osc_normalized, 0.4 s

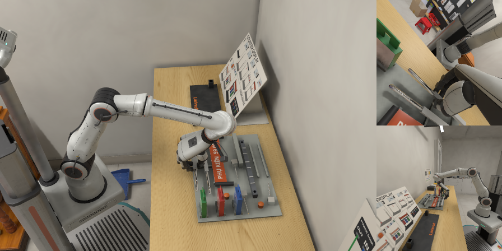R 443 -293 54, 25 15 -96, -83 54 -13, 10, tips 21 51 176, 34 83 178, 8 82 178, -14 58 81, -31 59 74. Base. Camera -112 -1056 1168, 42 60 -68, 80 -60 -3

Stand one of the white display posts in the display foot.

[0.146, 0.046, 0.242, -0.036, -0.217, 0.227, 1.00, 0.000, 0.000, 0.000, 0.000, 0.000, 0.000, 0.000, 0.000, 0.000, 0.002, 0.010, -0.008, -0.003, 0.006, -0.004, 0.000, 0.000, 0.000]
